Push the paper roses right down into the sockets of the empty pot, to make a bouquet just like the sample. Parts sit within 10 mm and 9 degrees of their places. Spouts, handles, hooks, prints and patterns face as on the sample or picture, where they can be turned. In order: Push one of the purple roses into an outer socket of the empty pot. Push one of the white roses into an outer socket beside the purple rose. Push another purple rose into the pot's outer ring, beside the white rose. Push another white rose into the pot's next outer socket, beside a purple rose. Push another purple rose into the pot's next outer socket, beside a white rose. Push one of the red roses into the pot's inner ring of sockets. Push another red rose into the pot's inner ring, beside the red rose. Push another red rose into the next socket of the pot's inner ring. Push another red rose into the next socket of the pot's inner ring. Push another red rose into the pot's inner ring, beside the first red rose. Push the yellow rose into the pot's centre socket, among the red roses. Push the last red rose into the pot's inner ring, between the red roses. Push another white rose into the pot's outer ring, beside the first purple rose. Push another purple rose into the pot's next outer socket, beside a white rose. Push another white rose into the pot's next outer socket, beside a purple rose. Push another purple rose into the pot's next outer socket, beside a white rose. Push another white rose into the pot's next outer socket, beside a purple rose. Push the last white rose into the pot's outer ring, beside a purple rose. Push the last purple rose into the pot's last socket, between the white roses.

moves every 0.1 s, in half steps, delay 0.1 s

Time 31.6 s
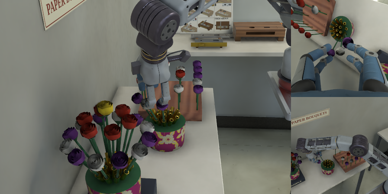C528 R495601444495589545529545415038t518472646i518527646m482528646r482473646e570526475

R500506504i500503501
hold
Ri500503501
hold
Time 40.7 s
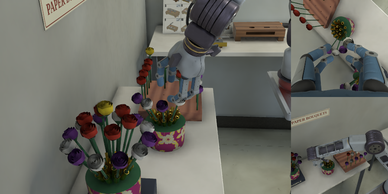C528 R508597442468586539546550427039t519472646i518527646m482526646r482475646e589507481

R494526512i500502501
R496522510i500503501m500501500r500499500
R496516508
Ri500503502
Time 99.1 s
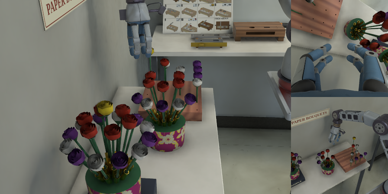C528 R487590498503598483524482404040t518472646i518528647m482528647r482472647e575502521

R506508610510506510500
R506512610510506510500
R508518610510506510500
R508522610510506510500
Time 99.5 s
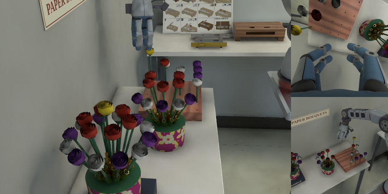C528 R488592521496599489520490403040t518472646i518528647m482528647r482472647e580498529

R508528610510506510500
R508532604508506508500
R506540590506504506500
R503546570506504506500
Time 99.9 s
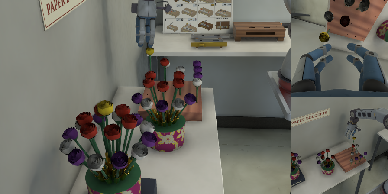C528 R490597543489599495517497401040t518472646i518528647m482528647r482472647e583497536

R503546540
R502540516
R500526502
R500512500
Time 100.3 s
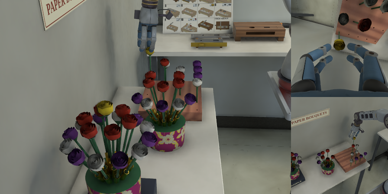C528 R490606553486599498515500401040t518472646i518528647m482528647r482472647e581499539

hold
hold
hold
R498500498t500501501i500498500m500498500r500502500
R496502496t500504501i500495500m500495500r500505500
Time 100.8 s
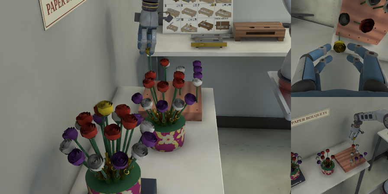C528 R490608553486599498515500401040t518472646i518528647m482528647r482472647e580499539

Ri500495500
Rt500505500i500495500m500495500r500505500
Rt500503499i500497499m500497499r500503499
Rt500507498i500492498m500492498r500508498
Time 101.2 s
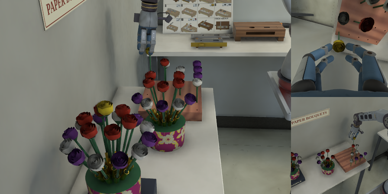C528 R490608553486599498515500401031t518476647i518523647m482523647r482477647e580499539

R500498500t500501500i500499500m500500501r500500501
R500494500t500503499i500495499m500497499r500504499
R500480500t500507498i500490497m500493498r500507498
R502466498t500509497i500487496m500489496r500511496
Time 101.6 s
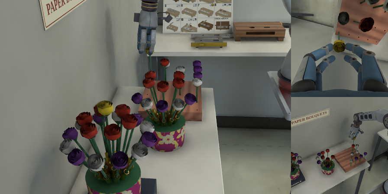C528 R490608553486599498515500401027t518478646i518521646m482520646r482480646e580499539

R502442492
R504426478t500509498
R507428448t500506499i500492498m500501501r500499501
R510440418t500504499i500494498m500504502r500496502
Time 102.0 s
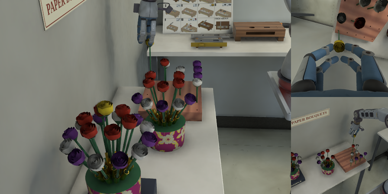C528 R490597551486599498515500401023t518480646i518519646m482509642r482491643e584496538

R512454400t500502499i500496499m500506502r500494502
R514460396i500497500m500506502r500494502
R512466394t500501500i500498500m500505502
R514468394i500499500r500496501
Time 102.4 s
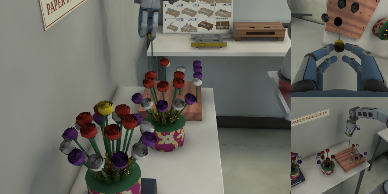C528 R492587532486599498515500401023t518480646i518519646m482514645r482485645e591493531

R512472392m500503501
R512474392t500501500
R512478390i500499500r500498501
R514478392
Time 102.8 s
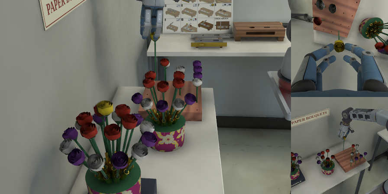C528 R495580510486599499515501401024t518480647i518520646m482518646r482482646e594492524

R514480392m500501500
R512484390498500500500
R514488388t500500499
R514492392
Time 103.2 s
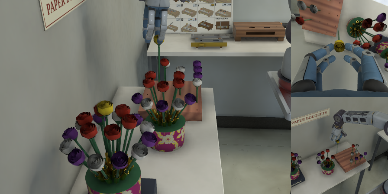C528 R498576488486599499515501401024t518480647i518520647m482519646r482481646e594492517

R512500400i500499499
R510512414t500501500
R507522442t500503500i500496499m500497499r500503499
R503528470t500506499i500493498m500494498r500506498
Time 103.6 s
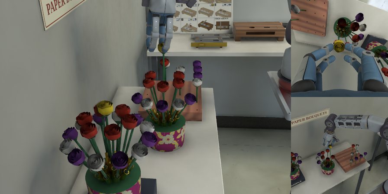C528 R500576467486599498515501401025t518479646i518520646m482519646r482481646e592494509

R500522490t500505499
R500510498t500504499i500494498m500497499r500503499
Rt500502500i500496499m500501501r500499501
Ri500497499m500502501r500498501
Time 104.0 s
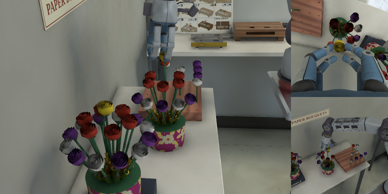C528 R501581463486599498515500401022t518481646i518519646m482514644r482486645e591496507

R500500500t500501500i500498500m500503501r500497501
hold
R498502500i500499500m500502501r500498501
R496504502498500500500m500502501
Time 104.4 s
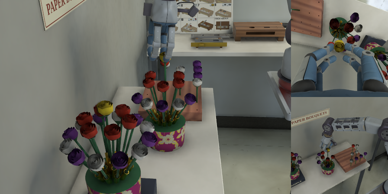C528 R501581463486599498515500401023t518480647i518520647m482517645r482483646e591495507

R494506504498500498500r500498500
R496510502
R498512500
R500512500t500501499
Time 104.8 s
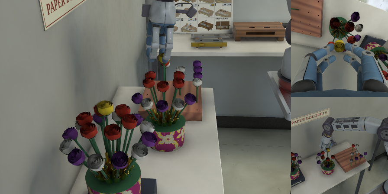C528 R500582464487599497515499401023t518480647i518520647m482518646r482481646e590496507

R500510500
R500508500
R500504500t500501500
Rm500501500
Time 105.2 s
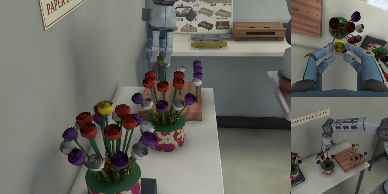C528 R500584464487599497515499401024t518480646i518520647m482518646r482481646e590496507

hold
hold
R500502500t500504498i500494498m500496498r500505499
R500504500t500508497i500489496m500490496r500510497
R500508500t500510497i500486495m500488496r500512496
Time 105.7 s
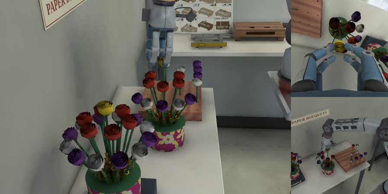C528 R500584464487599497515499401023t518481646i518519646m482517645r482483646e589496507

R500510500
R500512500
R500510500i500487496
hold
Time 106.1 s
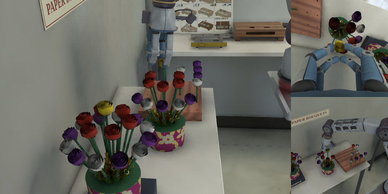C528 R500586464487599497515499401019t518483646i518518646m482507642r482493642e589497507

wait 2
R500502500t500504499i500494499
R500500500t500499500i500501500m500499500r500501500
R500498500m500501500r500499500
R500492500t500499500i500501500
R500474504t500499500i500501500m500502500r500498500
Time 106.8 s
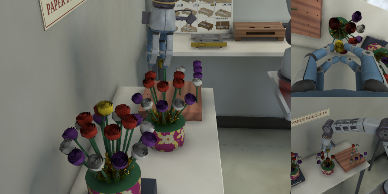C528 R500586464487599497515499401021t518481646i518518646m482508642r482492642e589497506

R500458512t500499500i500501500m500502500r500498500
R497460528t500495500i500505500m500506501r500494501
R493476540t500491500i500509500m500514502r500486502
R495498532t500493500m500515503r500485503
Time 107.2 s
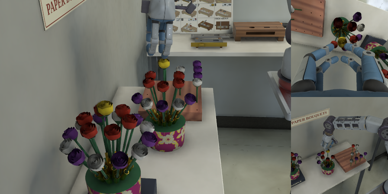C528 R499579467487599497515499401027t518478646i518521646m482512643r482488643e591495508

R498514514i500505501m500513503r500487503
R500524502
R500526500m500504501r500496501
R500528500
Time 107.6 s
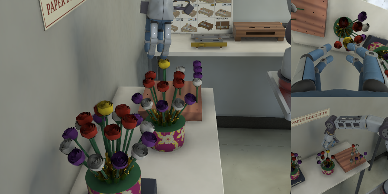C528 R499581470487599497515499401039t518472646i518527646m482526646r482474646e591495510

R498530500
R500524500i500502500m500501500r500499500
R500518500
R500512500i500503501
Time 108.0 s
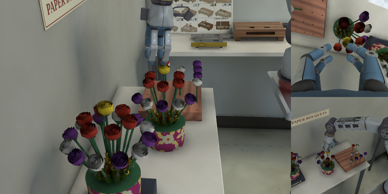C528 R499586470487599497515499401038t518472646i518526646m482527646r482473646e590496510

hold
Ri500504502
Ri500504502
R500504500i500504502
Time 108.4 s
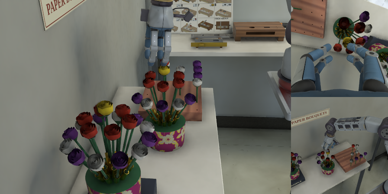C528 R499586470487599497515498401039t518472646i518527646m482528646r482472646e590496509

R500494504
R502482514
R503482542500498502500i500501500
R505490572500496504500i500498499
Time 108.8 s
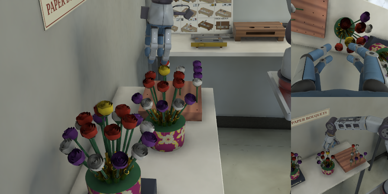C528 R499584472487599497515499401042t518472646i518531648m482528646r482472646e590495510

R508506594500496506500
R510516602500496506500
R508526604500494506500
R508530604500494506500
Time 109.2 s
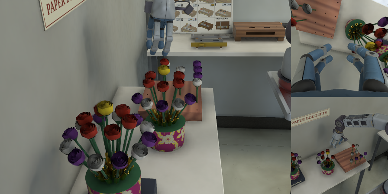C528 R501586491484599496518499402041t518472646i518529647m482528646r482472646e596491518

R510534602500494506500
R510536602500494508500
R508540600500492508500
R508544598500494508500
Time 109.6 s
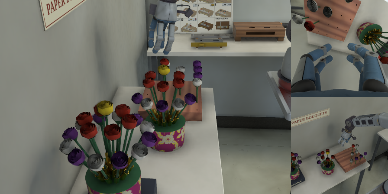C528 R502592512479597494523499403041t518472646i518529647m482528646r482472646e600489525

R508552596500494506500
R510554592500496506500
R507558578500496504500
R505556558
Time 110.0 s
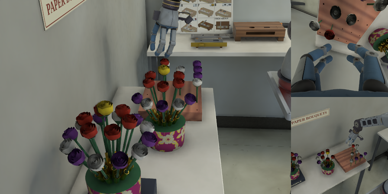C528 R504603532474596493527500404040t518472646i518529647m482528646r482472646e599490531

R501552532500498502500
R500542512
R500526502
R500512500
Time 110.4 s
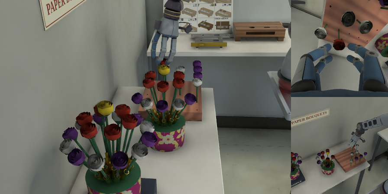C528 R504613538473596492528500404040t518472646i518529647m482528646r482472646e594492534

hold
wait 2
R500502500t500503500i500497500m500497500r500503500
Rt500504500i500495500m500495500r500504500
R500502500t500504500i500495500r500504500
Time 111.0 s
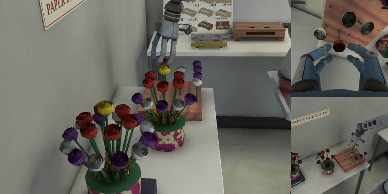C528 R504614538473596492528500404039t518473646i518528647m482527646r482473646e593492534

Rt500504500i500495500m500496500r500504500
Rt500500501i500499500m500499500r500501500
Rt500503500i500494499m500494499r500506499
R500498500t500507498i500489497m500489497r500511497
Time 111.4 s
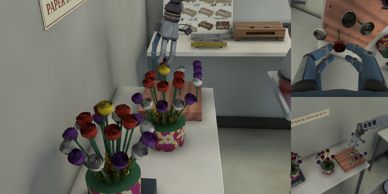C528 R504614538473596492528500404030t518477646i518523647m482523646r482477646e593492534

R500494500t500510497i500486496m500486496r500514496
R500484500r500510497
R500470500t500510497i500487496
R500446496t500507498i500491497m500500501r500499501
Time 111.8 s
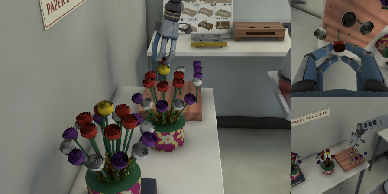C528 R504612538473596492528500404024t518479646i518520646m482510643r482489643e594492534

R500428488498500500500t500505499i500494498m500504502r500496502
R501424464496500500500t500503499i500496499m500506502r500494502
R501432436492500500500t500502500i500497500m500506502r500494502
R498442416490500500500t500501500i500498500m500505502r500495502
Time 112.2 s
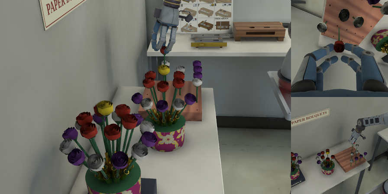C528 R504600534473596491528499404023t518480646i518519646m482512644r482487644e601489533

R498450410488500500500i500499500m500504501r500496501
R498458404486500502500
R500462402486500502500t500501499m500502500r500498500
R500470402486500502500i500499500
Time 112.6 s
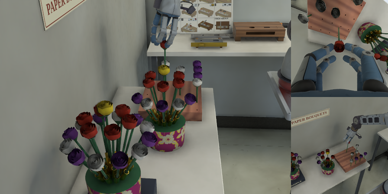C528 R504589516472595484528492404024t518480647i518520646m482517646r482482646e606487529

R498474402486498502500m500502501
R498478398486498500500r500499500
R498486400486500500500t500501500i500498499m500499500r500500501
R498498408488500500500r500501500
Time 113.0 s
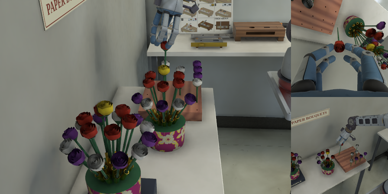C528 R504583496472593475528484405024t518480646i518520647m482519646r482481646e607487525

R499510424492500502500i500497499
R497522448i500498500
R499526472496500500500i500499500
R500522488m500501500r500499500
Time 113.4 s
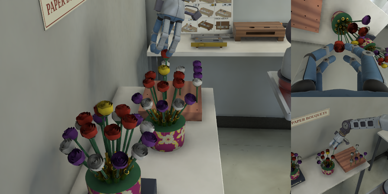C528 R503584480471591471528479406024t518480646i518520646m482518646r482482646e605488521

R500512496
Rt500501500
hold
hold
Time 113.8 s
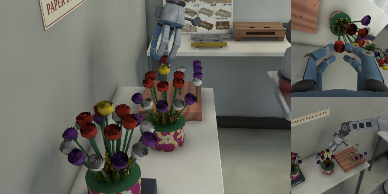C528 R503587478471591469528477407024t518480646i518520647m482518646r482481646e603489521

R496504500496498500500
R492508500492498498500
R492512498
R496510498
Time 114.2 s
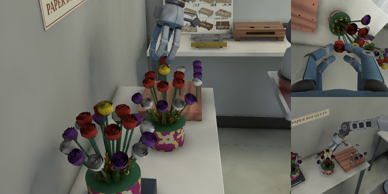C528 R502588478472590467529475408025t518479647i518520647m482518646r482481646e602489521

R500510496
R500510498
R500508498
R500506500
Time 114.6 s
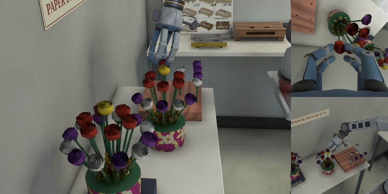C528 R502590477472590466528474408025t518479647i518520647m482518646r482481646e601490520

hold
hold
hold
Rt500504499i500494498m500496499r500504499
R500504498t500508497i500489496m500491497r500509497
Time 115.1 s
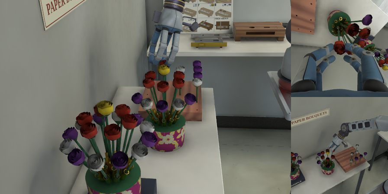C528 R502591477472590466528474408025t518479647i518520647m482518646r482481646e600490520

R500506498t500510497i500486495m500488496r500512496
R500508498
R498508498
R498510498i500487496
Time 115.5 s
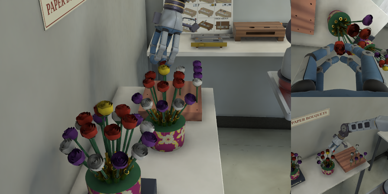C528 R502592477472590466528474408021t518482646i518518646m482507642r482492642e600490520

Rr500501500
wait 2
R500502498t500504499i500494498
R502500500t500499500i500501500m500499500r500500499
R502496500m500501500r500499500
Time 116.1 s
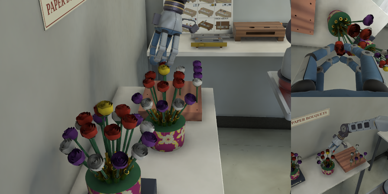C528 R502592477472590466528474408019t518482646i518517645m482507642r482492642e599490520

R500492504t500499500i500501500
R498476512t500499500i500501500m500502500r500498500
R498464524t500499500i500501500m500502500
R495470536t500495500i500505500m500506501r500494501
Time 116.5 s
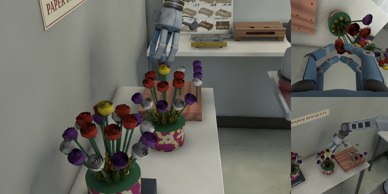C528 R502589479472590466528474408023t518480646i518519646m482508642r482491642e600490521

R489488542t500491500i500509500m500515503r500486503
R491506530t500493500m500516503r500485503
R496518510i500505501m500513503r500488503
R498524498r500493502
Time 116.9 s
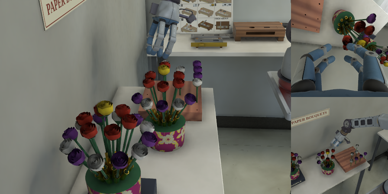C528 R500588485472590466528474408038t518472646i518527646m482522645r482478645e601489523

R500524494m500504501r500496501
R500528492
R500528492
R498524494i500502501r500499500
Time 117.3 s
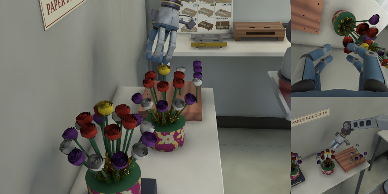C528 R500592484472590466528474408039t518472646i518527646m482527647r482473646e599490522

R500518496
R500514496
R500510498
Ri500503501
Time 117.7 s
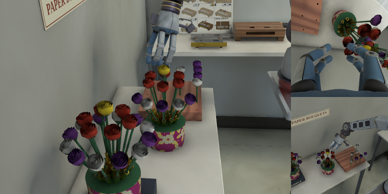C528 R500594484472590465528473408039t518472646i518527646m482527647r482472646e598490522

hold
R500504498
R502492502502502500500i500502501
R504478510502506502500
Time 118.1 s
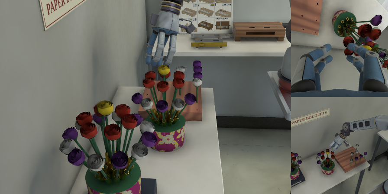C528 R500594484472590466528473408040t518472646i518528646m482527647r482472646e598490522

R511462532506514502500
R519458552508520500500i500499500
R527472570510528500500
R531496575510532502500
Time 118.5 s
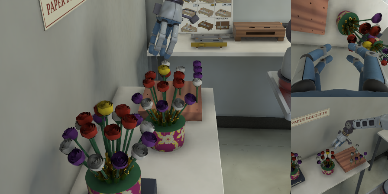C528 R502588489469591471521477405042t518472646i518530647m482527647r482472646e604488524

R533516575512534502500
R531528569512536500500
R529534561514536500500
R527540558514536500500
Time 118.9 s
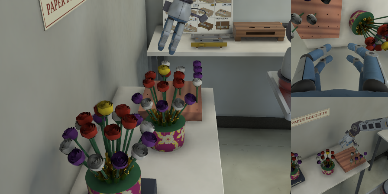C528 R509591507463592488494485401041t518472646i518529647m482527647r482472646e613486526

R525546556512534502500
R525552554512534502500
R525562552512536500500
R521572546512536500500
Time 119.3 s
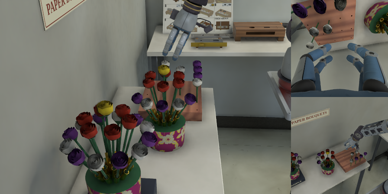C528 R514601518462592505471493404041t518472646i518529647m482527647r482472646e614486527

R517576536510530500500
R512572524508524502500
R506560512506514502500
R500546504
